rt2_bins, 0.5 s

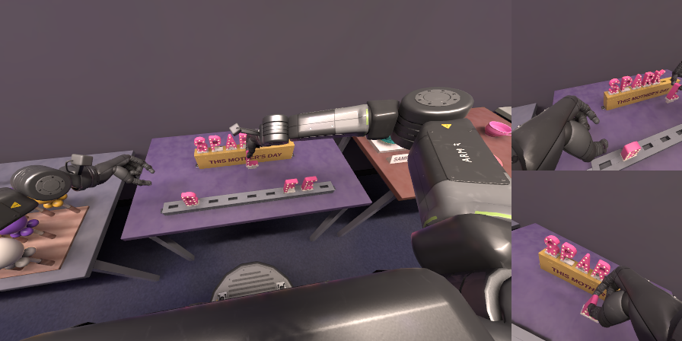R 519 -48 936, 0 26 -97, 100 1 0, 4, tips 15 34 124, 15 62 125, 6 44 66, -10 41 58, -21 41 53. L 444 290 954, 0 -57 -82, -100 0 0, 19, tips 15 -23 124, 15 -71 126, 7 -44 74, -10 -40 66, -22 -39 59. Base. Head -8 52. Camera 74 -9 1414, 60 -9 -80, -15 -99 0

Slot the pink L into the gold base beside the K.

0 178 51 143 128 128 128 255 128 128 128 128 128 128 128 129 126 127 129 127 128 129 127 128 128 128 128 128 128 206 128 128 128 128 128 128 128 128 128 128 128 128 128 128 128 128 128 128 128 128
